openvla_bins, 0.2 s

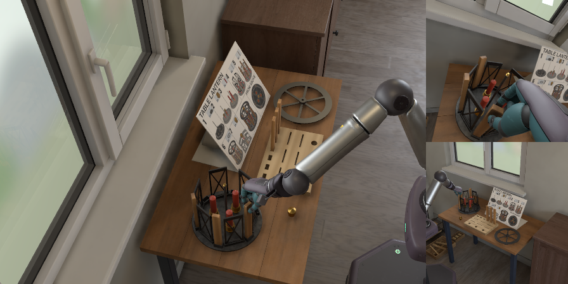R 112 205 1696, -17 74 66, -68 -57 46, 1, tips 17 35 124, 17 57 126, 7 45 63, -10 42 56, -22 42 51. Base. Camera 1631, -5 -64 -77

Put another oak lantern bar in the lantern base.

129 130 130 128 128 128 1 128 128 128 128 128 128 128 128 128 128 128 128 128 128 128 128 128 128
